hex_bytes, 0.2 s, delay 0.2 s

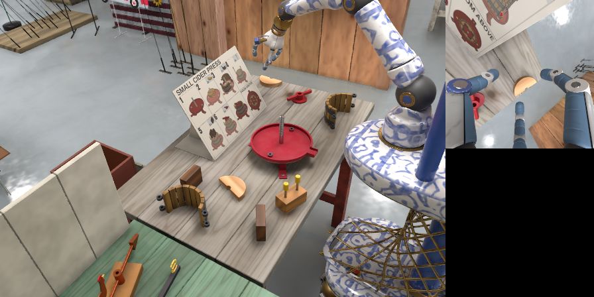R 126 725 1510, -33 90 27, 7 -26 96, 79, tips 0 -48 147, 41 24 147, -41 24 147. Base. Camera 914, -5 62 78, 100 8 0

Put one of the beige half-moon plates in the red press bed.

73B94D9CF7FD81988F6F7800800800800800800800800800800800800
